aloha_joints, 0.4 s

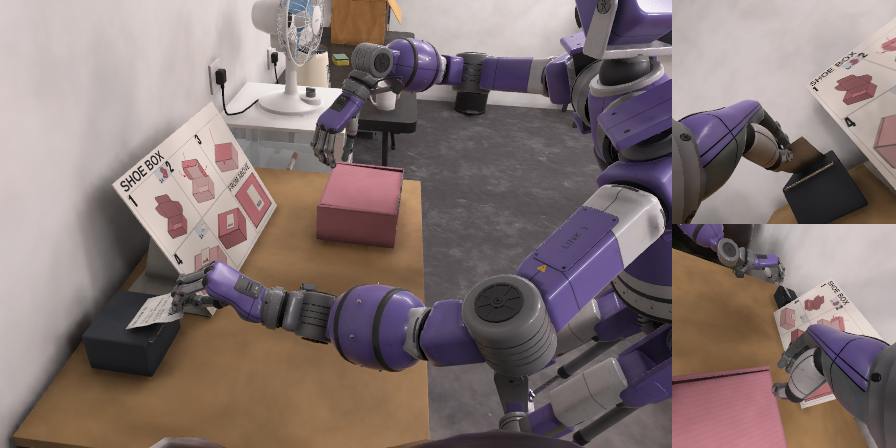R joints 95 49 -61 96 83 -67 -11, 563 -154 968, 0 0 -100, 62 79 0, 25, tips 15 27 124, 21 66 126, 4 67 125, -12 67 122. L joints 80 44 -77 69 -65 -39 138, 735 290 910, 87 2 -50, -50 -1 -87, 0, tips 15 -41 123, 21 -52 125, 4 -53 124, -12 -49 121. Torso joints 415. Base. Camera 407 890 1472, 12 -83 -54, -99 -17 3
[1.394, 0.773, -1.340, 1.209, -1.130, -0.685, 2.405, 0.00, 0.015, -0.041, 0.123, 0.021, -0.052, 0.125, 0.004, -0.053, 0.124, -0.012, -0.049, 0.121, 1.662, 0.855, -1.065, 1.671, 1.454, -1.163, -0.188, 0.26, 0.015, 0.027, 0.124, 0.021, 0.066, 0.126, 0.004, 0.067, 0.125, -0.012, 0.067, 0.122, 0.415, 0.000, 0.000, 0.000]

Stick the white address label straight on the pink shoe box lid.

[1.412, 0.973, -1.322, 1.573, -0.902, -0.742, 2.175, 0.00, 0.016, -0.050, 0.120, 0.020, -0.048, 0.123, 0.004, -0.051, 0.123, -0.012, -0.049, 0.121, 1.663, 0.854, -1.065, 1.668, 1.454, -1.165, -0.189, 0.26, 0.015, 0.026, 0.124, 0.021, 0.066, 0.126, 0.004, 0.067, 0.125, -0.013, 0.066, 0.122, 0.414, 0.000, 0.000, 0.000]
